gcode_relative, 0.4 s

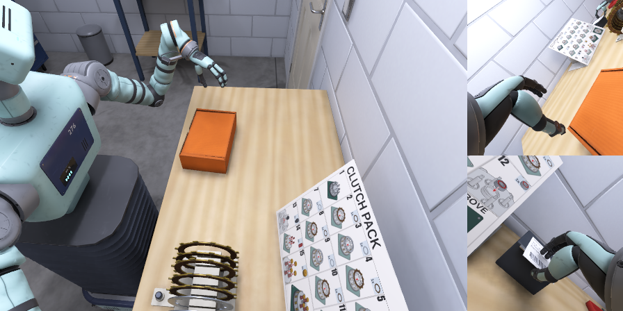R 690 -512 87, 45 -7 -89, 88 -15 45, 32, tips 13 17 105, 18 62 105, 3 62 105. L 416 353 213, 34 -17 -93, -83 42 -38, 69, tips 13 1 104, 17 -79 105, 4 -80 105. Base. Camera 549 -392 745, -6 63 -77, 100 8 -1

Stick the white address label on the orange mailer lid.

T1 G91 G1 X0.5 Y0.1 Z6.8 A0.0 B0.0 C0.0 S22.8
T1 M100 (thumb) 0.1 1.5 0.0
T1 M100 (index) 0.0 -3.7 0.0
T1 M100 (middle) 0.0 -3.9 0.0
T2 G91 G1 X0.0 Y0.0 Z0.0 A0.0 B0.0 C0.0 S68.8
